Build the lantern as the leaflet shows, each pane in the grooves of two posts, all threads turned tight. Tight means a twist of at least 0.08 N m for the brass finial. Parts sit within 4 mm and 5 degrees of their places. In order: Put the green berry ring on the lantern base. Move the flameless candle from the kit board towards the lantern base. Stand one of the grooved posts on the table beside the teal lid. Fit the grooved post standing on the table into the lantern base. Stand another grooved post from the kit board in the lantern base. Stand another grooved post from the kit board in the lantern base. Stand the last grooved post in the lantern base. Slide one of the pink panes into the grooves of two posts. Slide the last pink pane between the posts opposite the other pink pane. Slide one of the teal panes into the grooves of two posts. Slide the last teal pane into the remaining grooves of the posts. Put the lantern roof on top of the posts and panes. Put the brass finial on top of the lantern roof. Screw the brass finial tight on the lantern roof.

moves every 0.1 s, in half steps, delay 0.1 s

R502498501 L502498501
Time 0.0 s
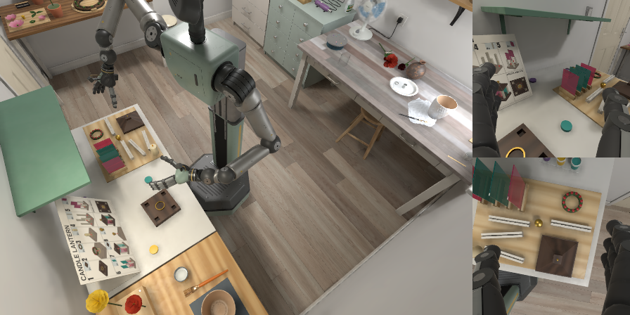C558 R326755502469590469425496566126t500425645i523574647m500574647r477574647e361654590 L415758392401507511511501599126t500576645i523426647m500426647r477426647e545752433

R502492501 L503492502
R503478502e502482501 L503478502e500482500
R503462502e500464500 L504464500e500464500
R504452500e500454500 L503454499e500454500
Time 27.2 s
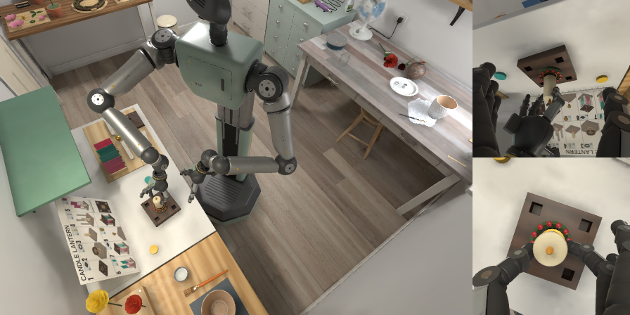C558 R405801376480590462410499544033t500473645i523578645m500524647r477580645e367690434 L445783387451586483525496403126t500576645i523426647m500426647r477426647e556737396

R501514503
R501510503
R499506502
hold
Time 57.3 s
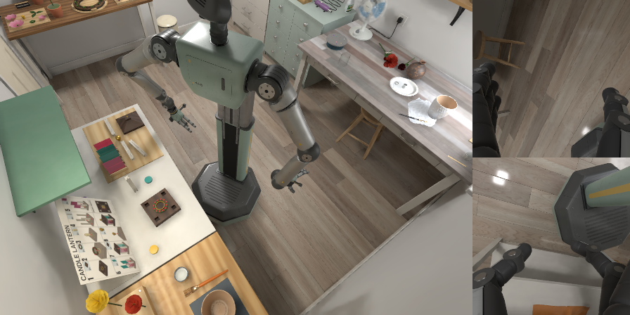C558 R409854541525597506580483442049t500466645i523602629m500532646r477602629e362716520 L601851433568569525460563434126t500576645i523426647m500426647r477426647e582732409

hold
B498501499
B493504495
B485508490
B477512484
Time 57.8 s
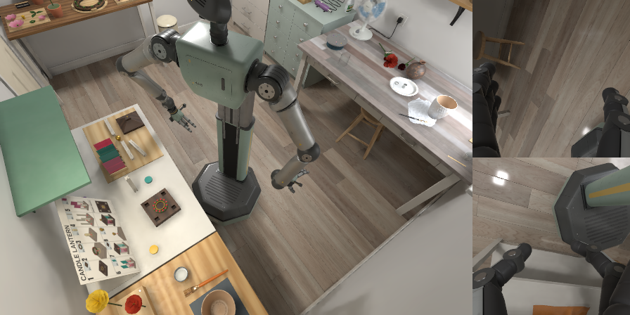C558 R411854543525597506579483441049t500466645i523602629m500532646r477602629e365716524 L601850432569569524460564434126t500576645i523426647m500426647r477426647e583732409

B470515479
B463519474
B457523471
B452527466
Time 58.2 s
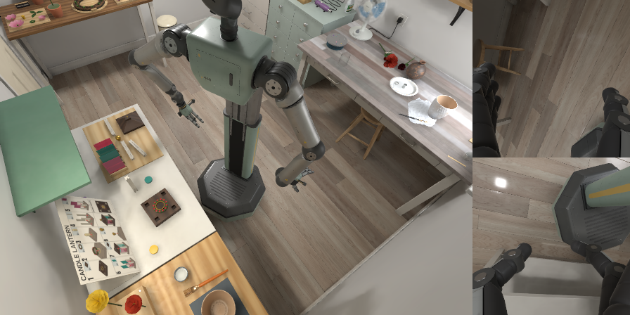C558 R428854557526597504575483436049t500466645i523602629m500532646r477602629e383716543 L611850435570569519455563437126t500576645i523426647m500426647r477426647e592732413

B449528463
B445530461
B441532459
B440533458
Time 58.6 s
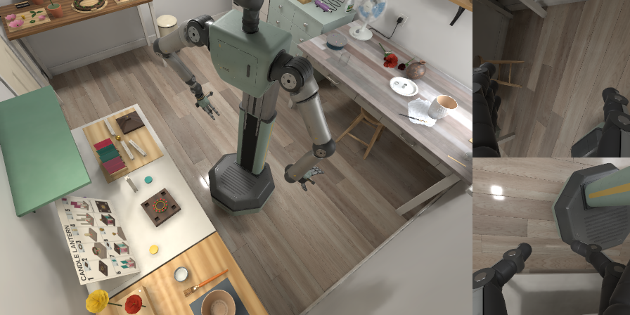C558 R459854578526597501567483428049t500466645i523602629m500532646r477602629e414716570 L627851435572569511448563443126t500576645i523426647m500426647r477426647e606732416

B440533457
B439534456
B439534456
B441533458
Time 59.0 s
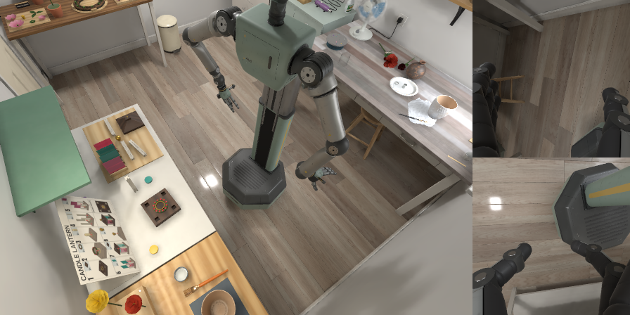C558 R497854598526597498557483420049t500466645i523602629m500532646r477602629e451716596 L645851435573569502441563450126t500576645i523426647m500426647r477426647e621732418

B445530461
B450527464
B455524468
B460522472
